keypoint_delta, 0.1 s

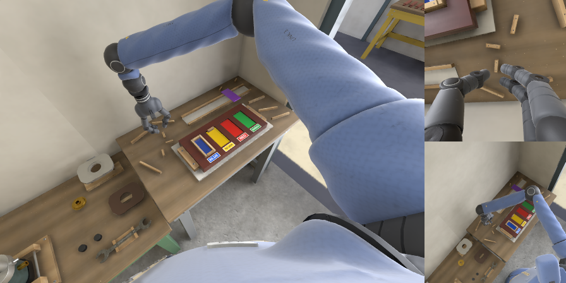R -254 662 584, 12 99 6, -89 13 -43, 20, tips 0 -22 177, 15 20 178, -15 20 178. Base. Head -13 53. Camera 743, 0 80 60, 100 0 0

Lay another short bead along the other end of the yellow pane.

R501506500502500502494501499t500500500i500500500m500500500 B500500500 E500499
